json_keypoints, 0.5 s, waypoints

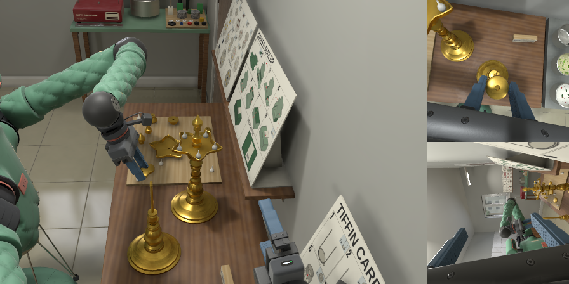R 624 -750 534, 15 99 7, 17 4 -98, 110. L 489 -315 344, 40 -15 -90, -36 -93 -1, 38. Camera 338 -1176 1087, 31 74 -59, 94 -34 5
{"right": {"points": [605.8, -868.4, 526.1, 612.9, -752.6, 598.1, 634.7, -747.4, 470.0]}, "left": {"points": [441.1, -297.4, 452.3, 478.6, -342.6, 343.7, 499.7, -288.4, 344.0]}}

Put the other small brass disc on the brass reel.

{"right": {"points": [606.7, -868.2, 525.9, 613.7, -752.4, 597.8, 635.5, -747.2, 469.7]}, "left": {"points": [464.4, -306.1, 443.5, 508.3, -333.7, 334.8, 515.7, -315.1, 334.9]}}
